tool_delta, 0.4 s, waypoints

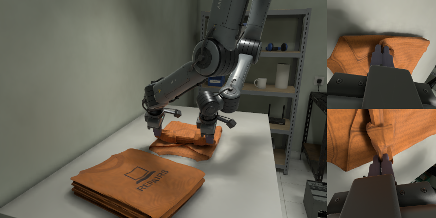R 192 397 995, 17 85 50, 28 -53 80, 7. L -23 396 1071, 5 84 54, 28 -53 80, 4. Base. Camera 459, 0 26 97, 100 -1 0

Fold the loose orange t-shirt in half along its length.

R501478503492500500501 L502479503493499499502 B500500500
